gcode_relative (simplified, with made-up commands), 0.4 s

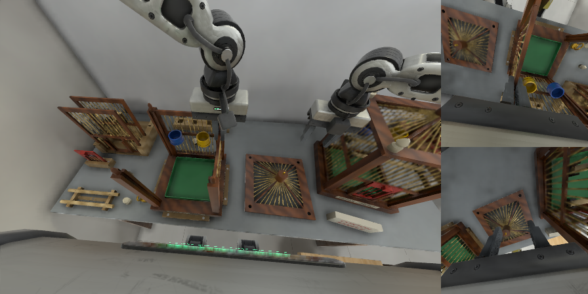R 400 -258 202, 0 0 -100, -20 -98 0, 54. L 357 24 255, 0 0 -100, 2 100 0, 5. Base. Head 4 55. Camera 112 5 549, 57 4 -82, 7 -100 0

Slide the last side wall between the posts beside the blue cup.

T2 G91 G1 X0.1 Y-0.3 Z4.7 A0.0 B0.0 C0.0 S25.8
